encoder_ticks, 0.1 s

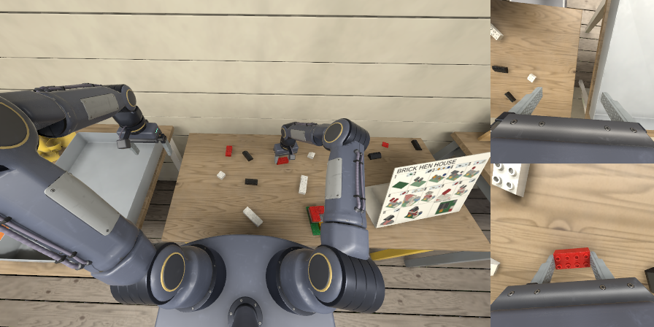R joints 7 76 8 59 -37 50 8, 610 -185 20, 0 0 -100, -22 98 0, 62. L joints 1 18 -14 98 -17 60 -6, 437 344 307, 0 0 -100, 0 100 0, 110. Torso joints 575. Base. Camera 44 2 836, 55 1 -84, 2 -100 0
2129,2915,2136,2717,1624,2613,2136,62,2060,2255,1884,3164,1851,2733,1975,110,575,0,0,2048

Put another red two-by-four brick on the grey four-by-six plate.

2127,2904,2136,2724,1626,2617,2137,53,2060,2255,1884,3164,1851,2733,1975,110,575,0,0,2048
